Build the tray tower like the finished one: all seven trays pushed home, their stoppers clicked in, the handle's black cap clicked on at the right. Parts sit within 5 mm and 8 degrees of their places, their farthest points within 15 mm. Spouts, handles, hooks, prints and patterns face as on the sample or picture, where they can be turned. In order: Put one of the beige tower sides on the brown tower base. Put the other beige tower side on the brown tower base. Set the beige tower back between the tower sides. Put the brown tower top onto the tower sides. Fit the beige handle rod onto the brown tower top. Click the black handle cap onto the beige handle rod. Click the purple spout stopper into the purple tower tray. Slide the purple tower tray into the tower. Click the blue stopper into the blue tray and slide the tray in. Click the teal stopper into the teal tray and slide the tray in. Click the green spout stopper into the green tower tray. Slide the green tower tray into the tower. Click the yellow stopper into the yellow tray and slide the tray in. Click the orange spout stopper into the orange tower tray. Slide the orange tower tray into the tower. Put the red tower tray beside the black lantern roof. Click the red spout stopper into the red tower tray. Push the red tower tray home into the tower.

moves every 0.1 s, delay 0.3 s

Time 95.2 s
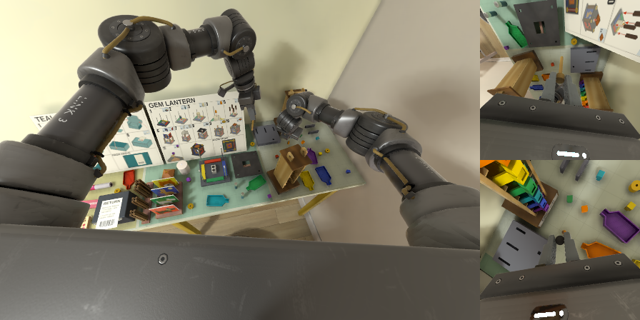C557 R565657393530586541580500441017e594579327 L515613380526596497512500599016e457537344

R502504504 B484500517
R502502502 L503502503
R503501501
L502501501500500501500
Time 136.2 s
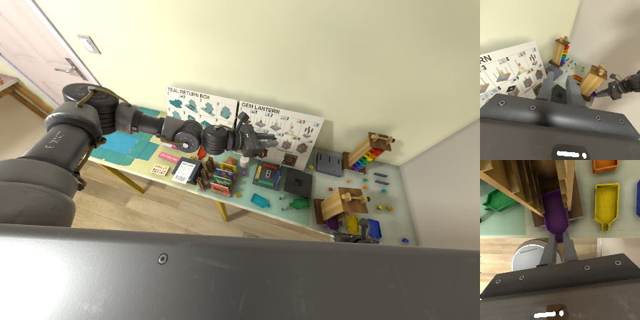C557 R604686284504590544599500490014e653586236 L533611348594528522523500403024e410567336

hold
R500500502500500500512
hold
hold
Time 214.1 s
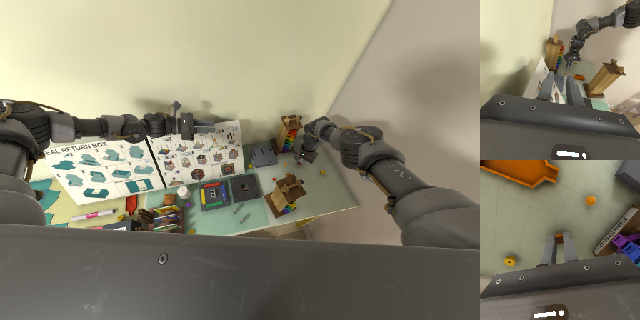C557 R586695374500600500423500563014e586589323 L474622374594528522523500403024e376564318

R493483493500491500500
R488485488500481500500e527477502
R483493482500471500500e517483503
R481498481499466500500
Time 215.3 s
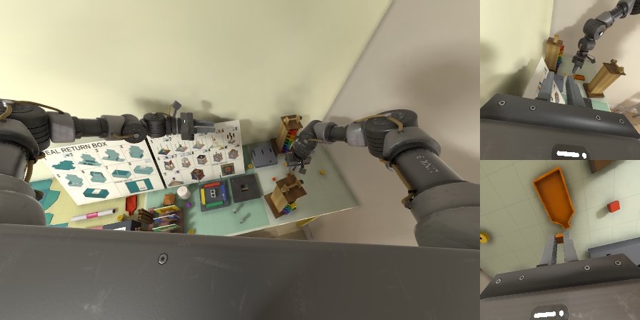C557 R571690359501600500402501480014e598577325 L474622374594528522523500403024e376564318

hold
R500500500
hold
R500503499
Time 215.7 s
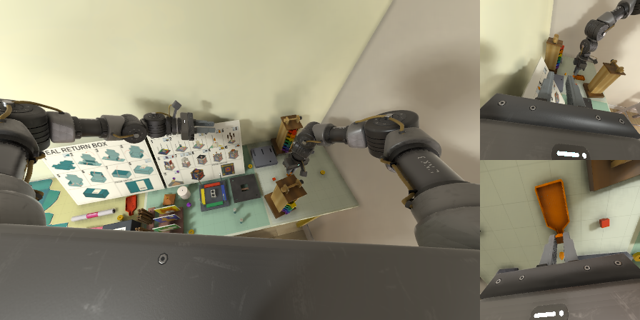C557 R569690357501600500405500468014e599577325 L475622374594528522523500403024e376564318

R499506499
R500509500501500500500
R500509500
R500506500
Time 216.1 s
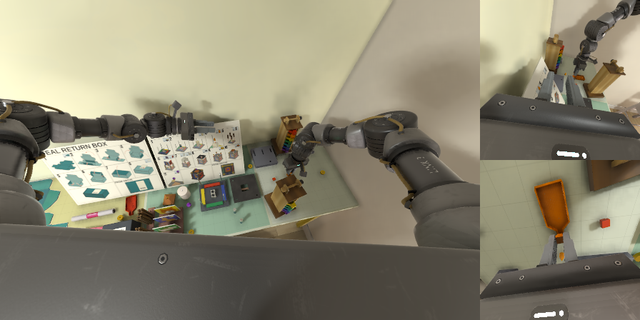C557 R569691357501600500405500469014e598578325 L474622374594528522523500403024e376564318

hold
R500500500
hold
hold
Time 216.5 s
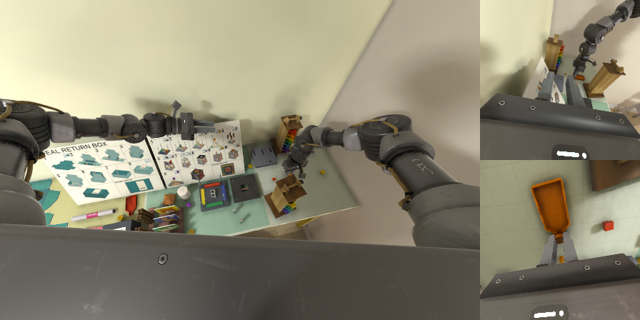C557 R568694357501600500405501469014e597580324 L474622374594528522523500403024e376564318

R500503500
R500505500
R500507500
R500509500
R500511500
R500514500
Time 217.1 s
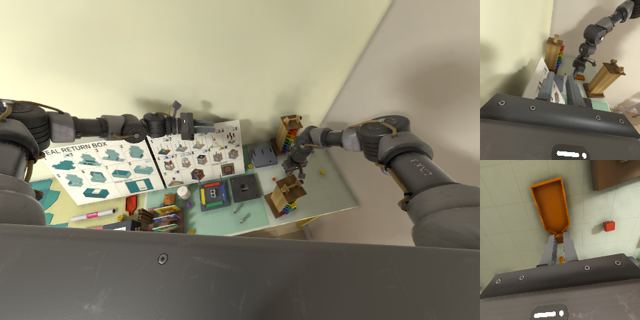C557 R568694357501600501405501469014e597581324 L474622374594528522523500403024e376564318

hold
hold
hold
R500503500
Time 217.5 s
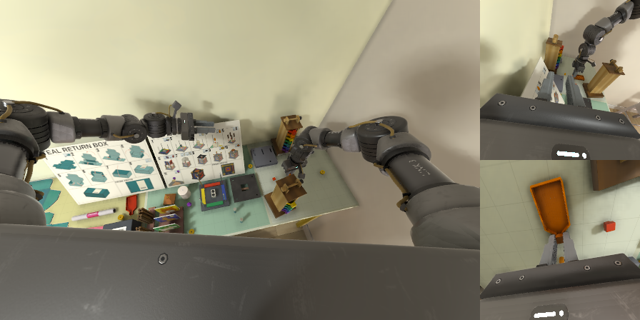C557 R569695358501600501405501469014e596582325 L475622375594527522523500403024e377564319

R500493500
R500478500
R500465499
R500462498
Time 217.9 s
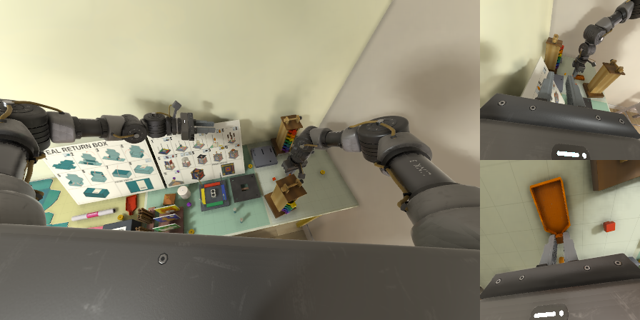C557 R568694357501600501405501469014e597580324 L474622374594528522523500403024e376564318

R500467498
R500481500
R500495501
hold
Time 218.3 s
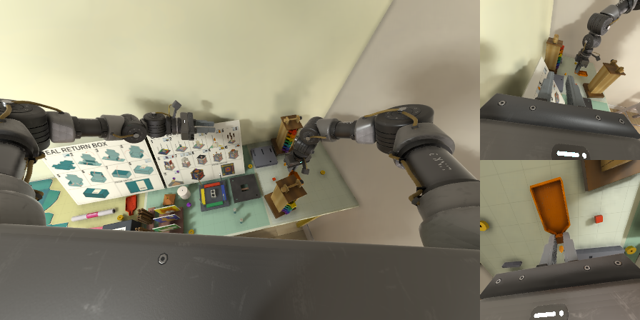C557 R568681357501600501405501469014e602573325 L475621374594528522523500403024e376564318

hold
R500499499
B498500498
B488500489
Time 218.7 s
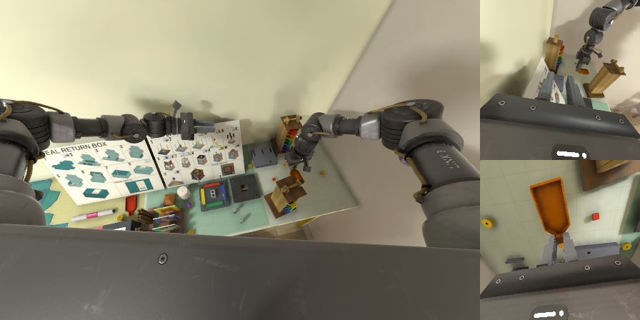C557 R568678356501600500405501469014e603569325 L474622374594528522523500403024e376563317

B473501474
L502498496 B458502459
R503497493 B449502450
B445503448
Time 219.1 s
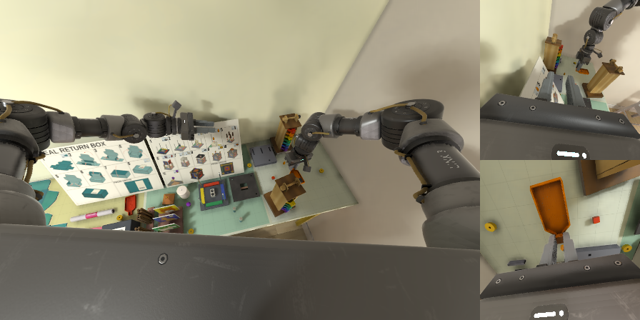C557 R568679356501600500405501469014e603569325 L475622374594528522523499403024e376563316

R501497495 B445503448
B450502455
B462501467
B477501479
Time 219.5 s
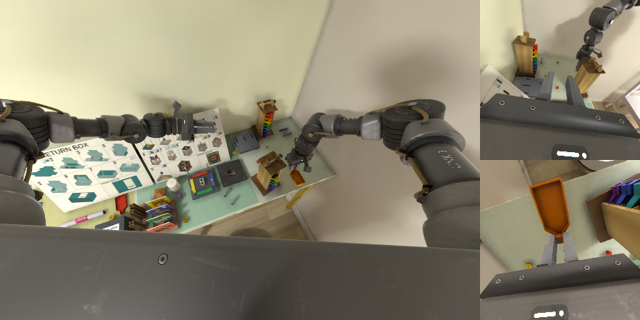C557 R568678357500600501405501469014e601569331 L474621374594528522523500403024e373564319

R498502505
R499502503499500500500 L499502504
hold
hold
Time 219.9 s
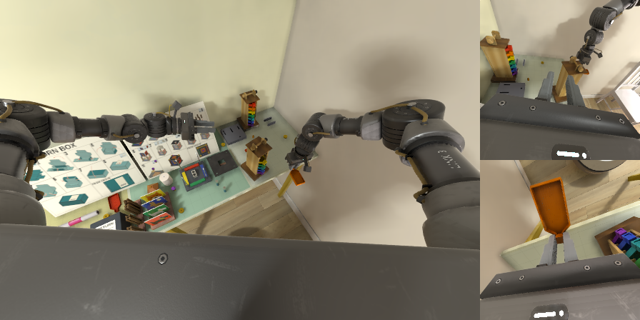C557 R569678357500600501405501469014e604569326 L475621375594528522523500403024e377564319

hold
hold
hold
hold
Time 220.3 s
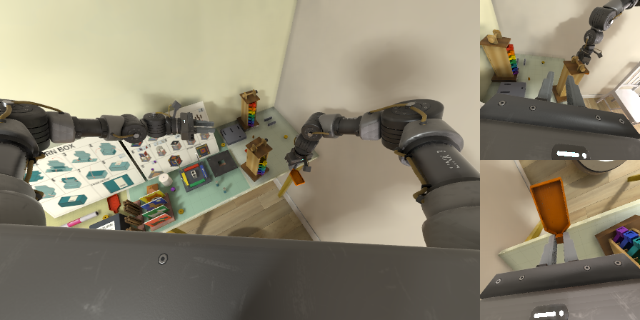C557 R568678356501600500405501469014e604569324 L474622374594528522523499403024e376564317

hold
hold
hold
R503496506500511500500
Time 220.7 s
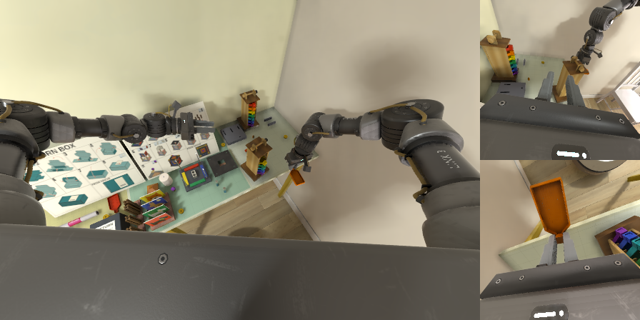C557 R568678357500600500405501469014e603569325 L474622374594528522523500403024e376564318

R507492514500523500500
R509491517500531500500
R508492517500534500500
R507492517500536500500
